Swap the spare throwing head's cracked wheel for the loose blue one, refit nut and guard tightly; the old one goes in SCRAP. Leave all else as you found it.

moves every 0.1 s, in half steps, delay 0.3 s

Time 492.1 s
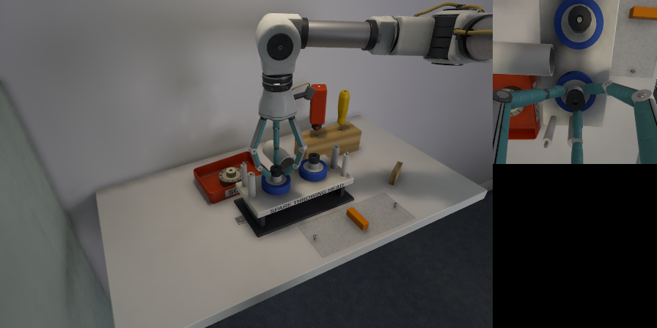C536 R513616405501600500496500400038t500476699i522511699m478516699e600548417

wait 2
R501478496t500495500i504503500m496502500
R507464495500496500500t500489500i509505500m491505500
R532466487500472500500t500485500i513508500m487507500
R562488477500446500500t500484500i514508500m485508500
R592512467500420500500t500487500i512507500m488507500
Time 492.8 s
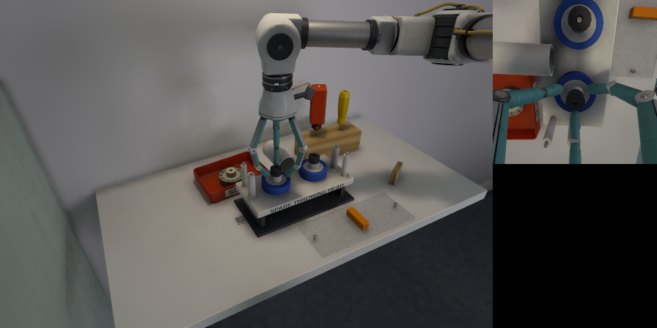C536 R513615405501600500496500400046t500471700i525515700m475515699e600548417

R609530462500406500500
R615540459500398500500
R617544459500396500500
R617544459498396500500
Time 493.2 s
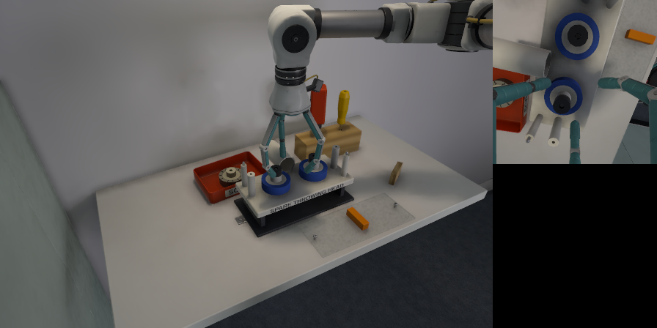C536 R523614402501600500528500404084t500451700i542524700m458524700e612535418

R615544459498396500500
R609542462498402500500
R596540466498412500500
R568536476498430500500
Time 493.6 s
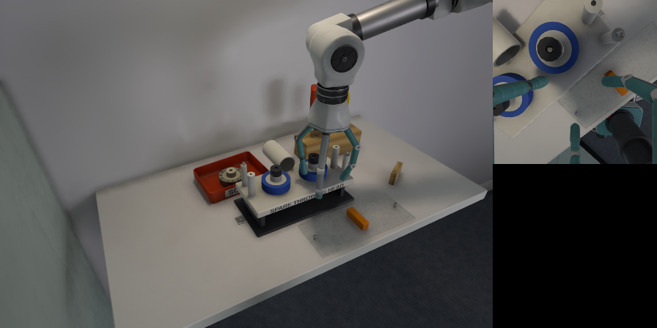C536 R543622396500600501578500437087t500450700i543525700m457525699e622511414

R539532486498450500500
R515522492500470500500
hold
hold
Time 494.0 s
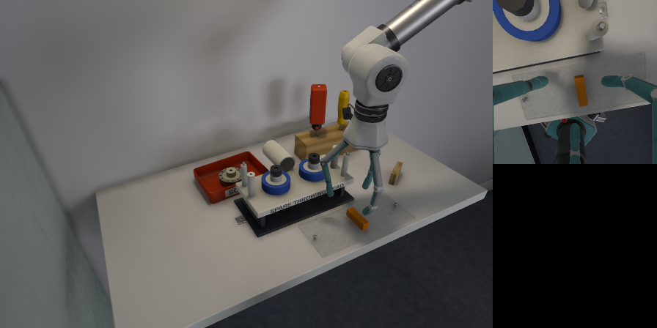C536 R558629391500600500598500481087t500450700i543525700m457525699e624501411

hold
hold
R502514498
R502530498
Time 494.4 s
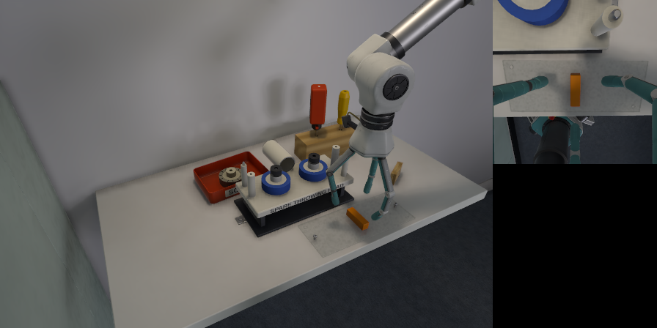C536 R559631391500600500600500490087t500450700i543525700m457525699e624502411

R502546498
R500550498
R501546496
R501536496
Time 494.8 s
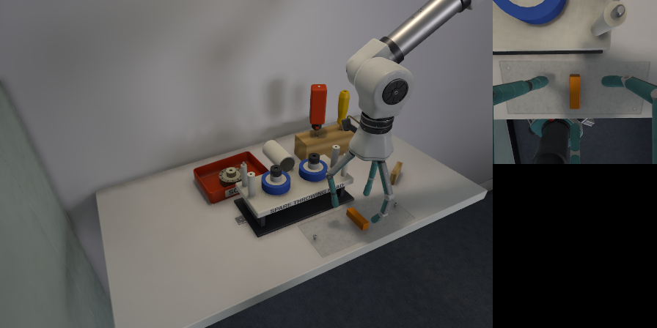C536 R559635391500600500600500490087t500450700i543525700m457525699e623505413

R503520496
hold
hold
R501498496
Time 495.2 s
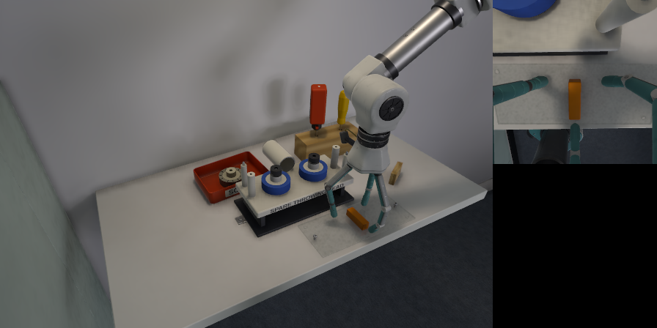C536 R559642391500600500600500490087t500450700i543525700m457525699e622511414

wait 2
Rt500511500i490494500m504497500
hold
Rt500510500i491495500
Rt500509500i492495500
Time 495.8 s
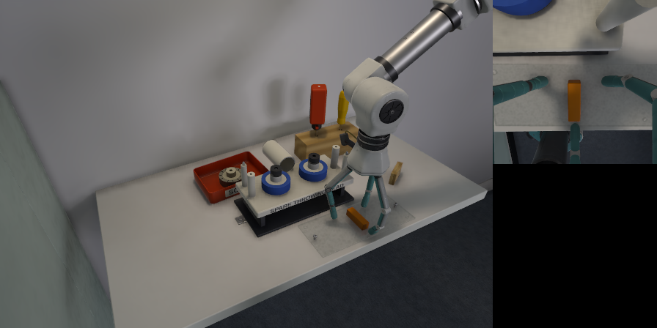C536 R559642391500600500600500490083t500453700i541524700m458525699e622511414

Rt500509500i492495500
Rt500509500i492495500
Rt500508500i493496500m501500500
hold
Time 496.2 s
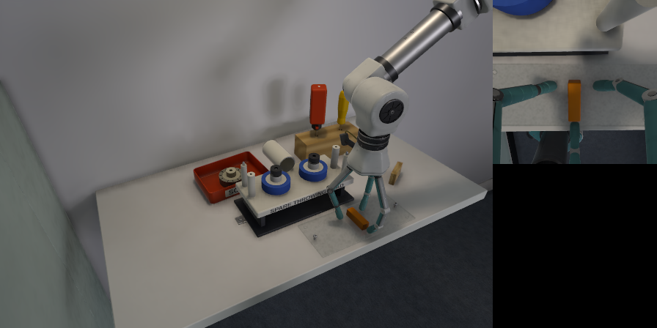C536 R559642391500600500600500490061t500467700i529516700m461523700e622511414

Ri497499500
hold
hold
Rt500507500i494497501m506496500
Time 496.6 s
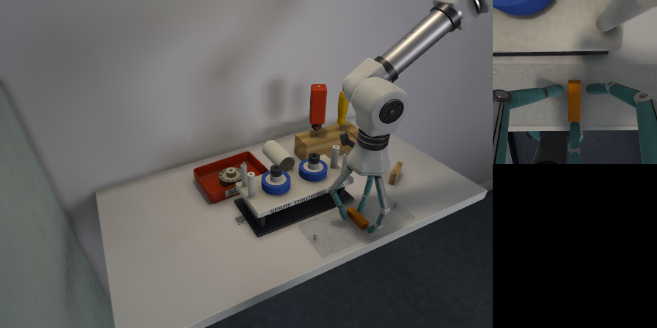C536 R559642391500600500600500490050t500475700i521512700m461523700e622511414

hold
Rt500507500i494496500
Rt500506500i493495499
Rt500506500i494496499m503498500
Rt500508499i494496499m504498500
Rt500510498i491494498m505497500
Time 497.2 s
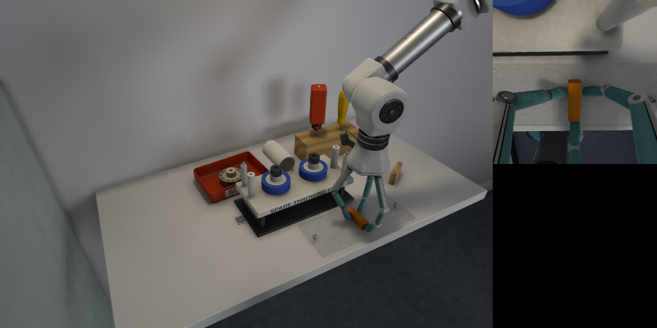C536 R559642391500600500600500490036t500483700i515509700m466520700e622511414

Rt500511497i491493497m506496499
Rt500511496i490491496m506495498
Rt500510496
Rt500509496i491489496m506494498
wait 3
R500490498
R500482498
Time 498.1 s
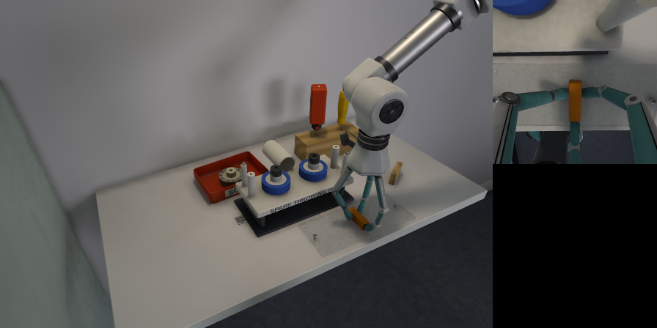C536 R559642391500600500600500490033t500485700i513508701m467519699e622511414

R500468498
R501454496
R501432496
R501412496e522428473
R499394496
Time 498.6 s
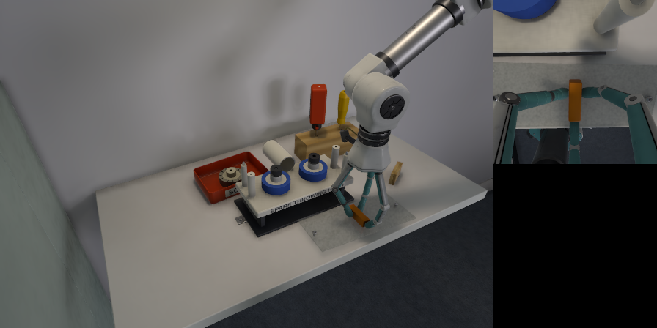C536 R559638391500600500600500490033t500485700i513508701m466519699e623508413

R497382495498500500500
R488378502
R474380512
R450394525
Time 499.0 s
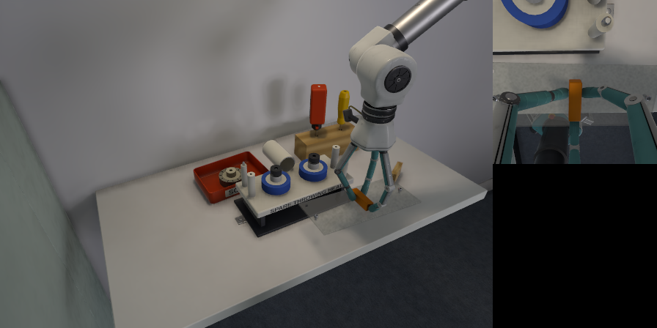C536 R559622391500600500600500490033t500485700i513508701m466519699e627495408

R430414538500500498500
R410442549501498496500
R401466554
R410482549500498498500
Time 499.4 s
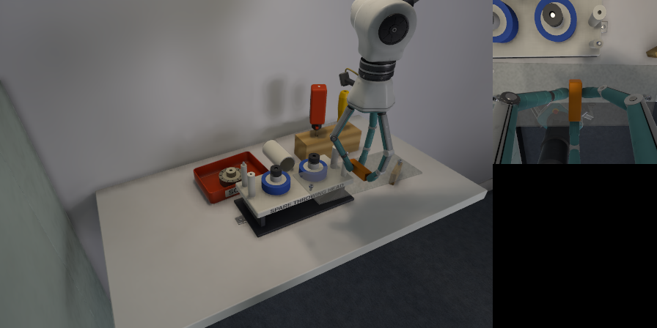C536 R552604395500600500600500490033t500485700i513508701m466519699e629488405

R423492539502498498500
R434494533
R443498530e463688529
R447500529502500498500e461716514
